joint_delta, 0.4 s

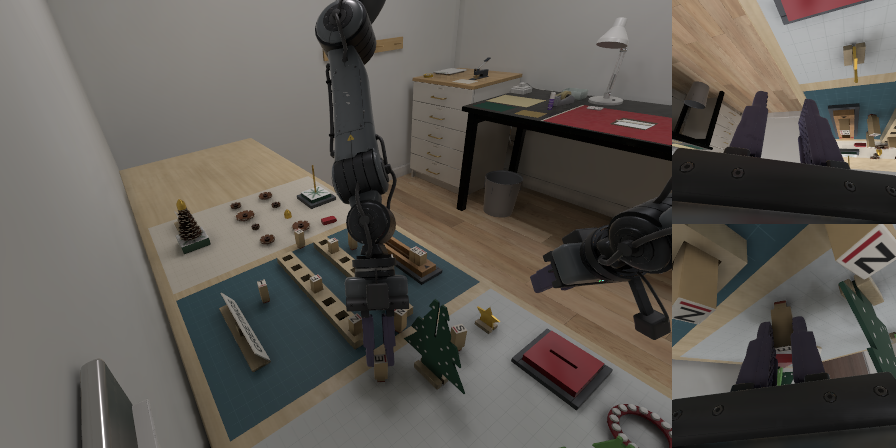R joints 47 -5 -113 43 -8 -11 75, 473 140 41, 34 51 -79, -83 56 0, 19. L joints -2 53 -38 98 -68 -9 -17, 196 236 109, -28 -50 -82, 87 -50 1, 33. Torso joints 787. Base. Camera 697 416 505, -44 -73 -52, -83 55 -7

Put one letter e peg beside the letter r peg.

R524535510578485466503481
